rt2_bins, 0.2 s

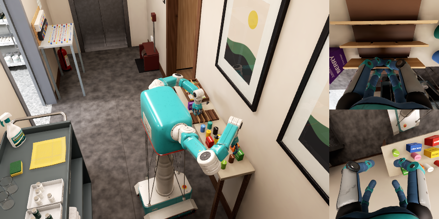R 263 -411 1130, 0 -1 -100, 91 41 0, 59, tips 0 -36 123, 36 0 123, 0 36 123, -36 0 123. L 351 171 905, 0 -1 -100, 61 -79 1, 2, tips 0 7 122, 8 0 122, 0 -8 122, -8 0 122. Base. Camera -431 -1201 2276, 26 72 -65, 94 -34 -1

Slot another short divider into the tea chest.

0 128 128 128 128 128 128 134 128 128 128 128 128 128 128 128 128 128 128 128 128 139 156 128 128 142 255 128 128 128 128 128 128 128 128 128 128 128 128 128 128 128
